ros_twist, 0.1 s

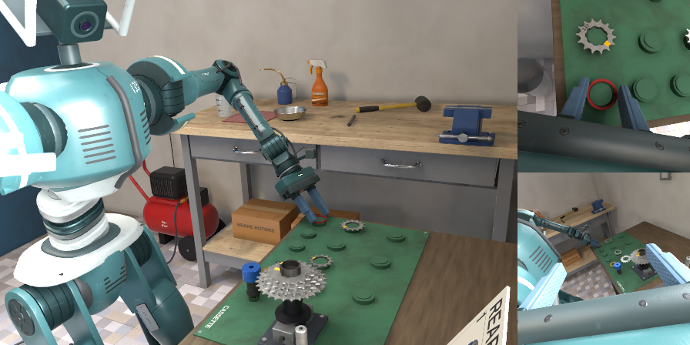R 266 -289 389, 32 93 -19, 94 -34 -6, 110. L 371 375 27, 65 -20 -73, -30 -95 -1, 40. Base. Camera 792 -633 536, -47 82 -33, 88 48 -7

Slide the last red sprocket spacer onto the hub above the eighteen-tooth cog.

right_twist: {linear: {x: 0.000, y: 0.000, z: 0.000}, angular: {x: 0.00, y: 0.00, z: 0.00}}
right_gripper: {position: 0.110}
left_twist: {linear: {x: 0.016, y: -0.042, z: 0.106}, angular: {x: 0.00, y: 0.00, z: 0.00}}
left_gripper: {position: 0.032}
cmd_vel: {linear: {x: 0.000, y: 0.000}, angular: {z: 0.00}}
